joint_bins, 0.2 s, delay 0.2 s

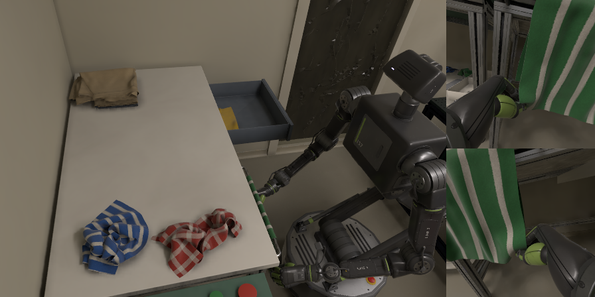R joints -6 20 -25 84 -2 2 72, 456 -111 533, 42 70 -58, 91 -32 27, 0, tips 14 45 124, 22 51 126, 4 50 126, -13 47 122, -28 49 110. L joints -6 22 -20 83 -50 5 121, 466 149 536, 43 -69 -59, -90 -33 -28, 0, tips 14 -41 125, 22 -49 125, 5 -48 125, -13 -47 122, -28 -49 109. Torso joints 266. Base. Camera 910 745 1759, -24 -71 -66, -96 27 6

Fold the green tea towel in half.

112 133 134 154 128 117 127 1 128 128 128 128 128 128 128 128 128 128 128 128 128 128 128 115 142 123 154 134 113 130 0 128 128 128 128 128 128 128 128 128 128 128 128 128 128 128 128 128 128 128
